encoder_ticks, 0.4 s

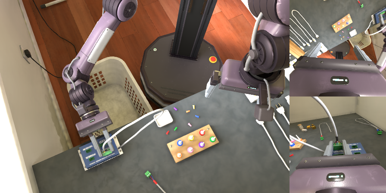R joints 29 7 35 38 -62 -12 156, 683 -230 816, 78 58 -21, 59 -81 -5, 30. L joints 129 13 -124 82 -73 41 153, 541 87 1109, 0 0 -100, 0 -100 0, 110. Torso joints 749. Camera 791 -73 1652, -36 -8 -93, -20 98 0
2377,2125,2443,2479,1340,1912,3818,30,3518,2197,637,2978,1219,2511,3792,110,749

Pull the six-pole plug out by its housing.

2346,2100,2435,2545,1345,1913,3793,1,3520,2206,640,2988,1219,2507,3794,110,749
